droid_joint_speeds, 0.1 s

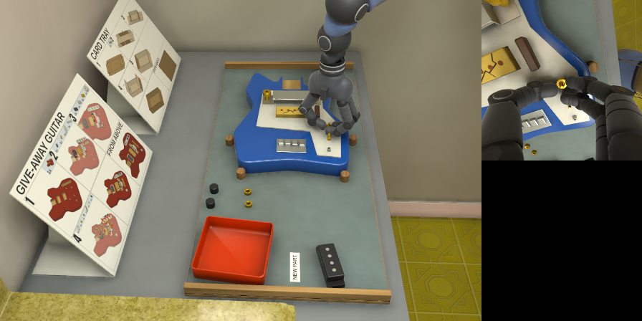R joints 121 47 -121 115 -74 16 -17, 686 -290 61, -1 1 -100, -99 14 1, 6, tips 0 -17 158, 15 15 161, -15 8 159. Torso joints 546. Base. Camera 490 762 911, 29 -68 -67, -93 -35 -5

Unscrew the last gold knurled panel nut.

[0.09, -0.01, -0.12, 0.05, 0.10, 0.00, -1.65, 1.00, 0.000, -0.009, 0.005, 0.000, 0.000, 0.000, 0.000, 0.000, 0.000, 0.000, 0.000, 0.000, 0.00]
